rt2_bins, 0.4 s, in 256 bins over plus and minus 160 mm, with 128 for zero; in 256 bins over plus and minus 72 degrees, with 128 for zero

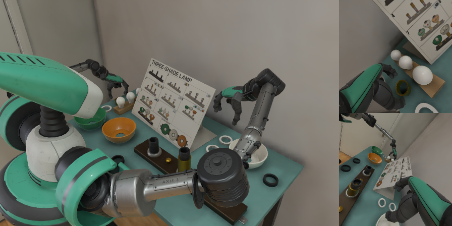R 540 -232 273, 3 14 -99, 17 97 14, 65, tips 15 7 124, 23 86 125, 6 86 125, -10 40 66, -22 39 60. L 564 463 54, 1 0 -100, -97 26 -1, 65, tips 15 -7 124, 23 -87 125, 6 -87 125, -10 -40 66, -22 -39 60. Base. Camera -140 -652 823, 57 59 -57, 71 -70 -1

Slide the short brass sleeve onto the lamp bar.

0 128 128 128 128 128 128 83 128 128 128 128 128 128 128 128 128 128 128 128 128 128 128 129 127 106 129 128 128 83 128 128 128 128 128 128 128 128 128 128 128 128 128 128 128 128 128 128
